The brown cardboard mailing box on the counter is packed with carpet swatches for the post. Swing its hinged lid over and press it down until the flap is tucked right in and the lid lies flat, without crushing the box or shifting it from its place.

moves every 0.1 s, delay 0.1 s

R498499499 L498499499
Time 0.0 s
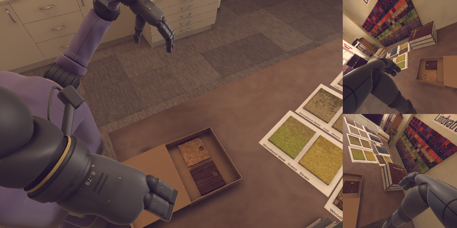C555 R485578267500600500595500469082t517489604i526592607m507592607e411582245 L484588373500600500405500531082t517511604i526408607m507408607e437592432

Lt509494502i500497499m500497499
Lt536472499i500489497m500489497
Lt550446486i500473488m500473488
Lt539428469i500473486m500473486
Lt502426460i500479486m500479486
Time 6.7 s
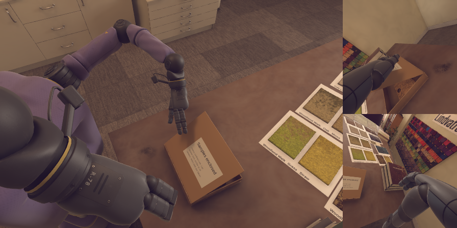C555 R485578267500600500595500470082t517489604i526592607m507592607e411582245 L506661357501600493473507596026t552412564i526370585m507370585e449619435

L542503485508489502500e527485459
L539510486507489502500
L536517487506488501500
L529524490505488501500
L523530493504489501500
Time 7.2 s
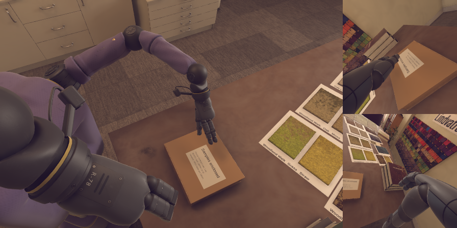C555 R485578267500600500595500470082t517489604i526592607m507592607e411582245 L527668352497600506453493588026t552412564i526370585m507370585e462616416

L516531496502492500500
L509528498501495500500e507511487
L503517500501497500500
hold
hold
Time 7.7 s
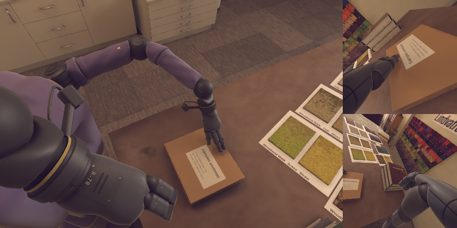C555 R485578267500600500595500469082t517489604i526592607m507592607e411581245 L532680351495600508445491583026t552412564i526370585m507370585e465620411

hold
L499498499
hold
L498502500
L499510501499500499500
L499514501
L499514500
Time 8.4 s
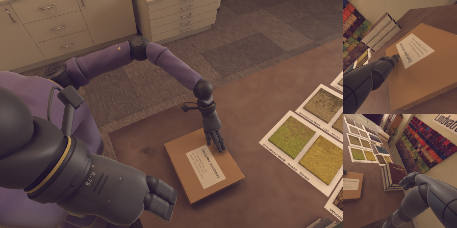C555 R485578267500600500595500470082t517489604i526592607m507592607e411581245 L533683351496600507445492583026t552412564i526370585m507370585e465622411

L499512500
L499508500
L498503500i500501501m500501501
L498503500
L498503500
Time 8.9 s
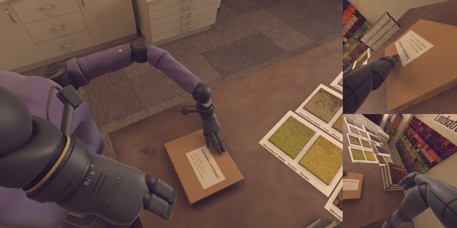C555 R485578267500600500595500470082t517489604i526592607m507592607e411582245 L533687351497600505445494583027t552412564i526369583m507369583e466624411

L498503500i500502502m500502502
hold
hold
L498491500i500501502m500501502
L498478501502500502500
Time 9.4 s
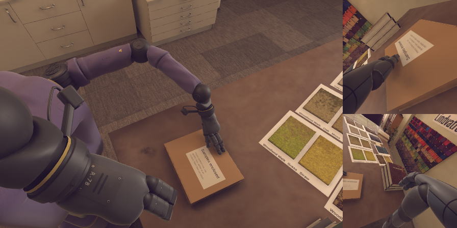C555 R485578267500600500595500470082t517489604i526592607m507592607e411582245 L533686351497600505445494583026t552412564i526370584m507370584e465624411

L495462505i500501502m500501502
L490453512i500501500m500501500
L485453520i500500499m500500499e487478517
L483458526
L482466527
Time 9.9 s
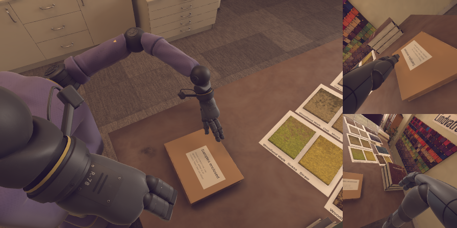C555 R485578267500600500595500470082t517489604i526592607m507592607e411582245 L528665359496600506445492583026t552412564i526371584m507371584e459614420

L483475525
L488486515i500500501m500500501
L495494505
hold
hold
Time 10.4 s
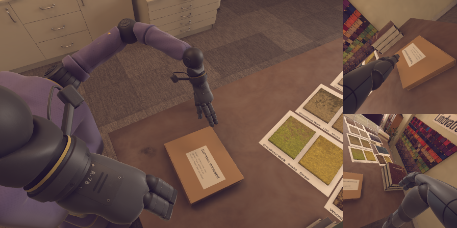C555 R485578267500600500595500470082t517489604i526592607m507592607e411582245 L523658366496600507445492583026t552412564i526370585m507370585e454613427

L498499499
Li500500499m500500499
hold
hold
hold
hold
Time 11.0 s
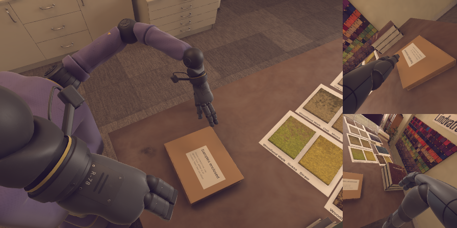C555 R485578267500600500595500470082t517489604i526592607m507592607e411582245 L523658366495600507445492583026t552412564i526370584m507370584e454613427

Li500500501m500500501
hold
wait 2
Li500500499m500500499
Li500499499m500499499
Li500500499m500500499
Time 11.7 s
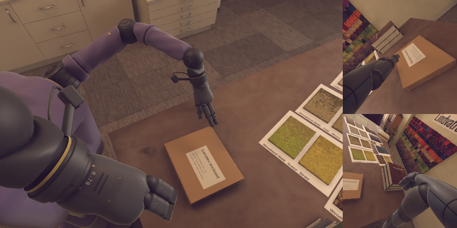C555 R485578267500600500595500470082t517489604i526592607m507592607e411582245 L523659366495600507445492583026t552412564i526370585m507370585e454613427

hold
hold
hold
hold
Li500500501m500500501
hold
hold
hold
hold
hold
Li500500499m500500499
hold
hold
hold
hold
hold
Li500500501m500500501
hold
hold
hold
hold
Li500500499m500500499
hold
hold
hold
hold
hold
Li500500501m500500501
hold
hold
hold
hold
Li500500499m500500499
Li500499499m500499499
Li500500499m500500499
hold
hold
hold
hold
Li500500501m500500501
hold
hold
hold
hold
hold
Li500500499m500500499
hold
hold
hold
hold
Li500500501m500500501
hold
hold
hold
hold
Li500500499m500500499
Li500499499m500499499
Li500500499m500500499
hold
hold
hold
hold
Li500500501m500500501
hold
hold
hold
hold
Li500500499m500500499
hold
hold
hold
hold
Li500500501m500500501
hold
hold
hold
hold
Li500500499m500500499
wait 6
Li500500501m500500501
hold
hold
hold
hold
Li500500499m500500499
Li500499499m500499499
Li500500499m500500499
hold
hold
hold
hold
Li500500501m500500501
hold
hold
hold
hold
Li500500499m500500499
hold
hold
hold
hold
Li500500501m500500501
hold
hold
hold
hold
Li500500499m500500499
hold
hold
hold
hold
hold
Li500500501m500500501
hold
hold
hold
Li500500499m500500499
hold
hold
hold
hold
Li500500501m500500501
hold
hold
hold
Li500500499m500500499
Li500499499m500499499
Li500500499m500500499
done
